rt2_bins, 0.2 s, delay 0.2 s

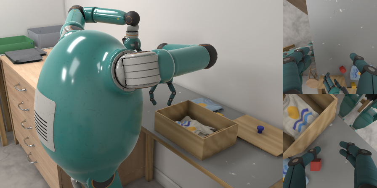R 344 33 85, -24 -26 -94, -72 69 -1, 49, tips 0 -33 147, 12 33 148, -12 33 148. L 340 263 197, 0 1 -100, 100 -8 0, 105, tips 0 62 146, 12 -60 147, -12 -61 147. Base. Camera -504 -937 677, 55 73 -40, 80 -60 1

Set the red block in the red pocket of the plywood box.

0 136 130 133 132 125 131 108 128 128 128 128 128 128 128 128 128 128 128 128 128 128 128 41 128 128 128 128 128 128 128 128 128 128 128 128
